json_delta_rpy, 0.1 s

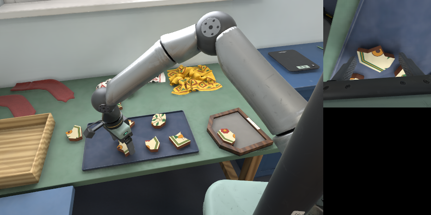R 305 499 31, 11 -9 -99, 63 77 0, 92. Base. Camera -227 289 650, 77 9 -63, 9 -100 -3

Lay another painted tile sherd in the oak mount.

{}
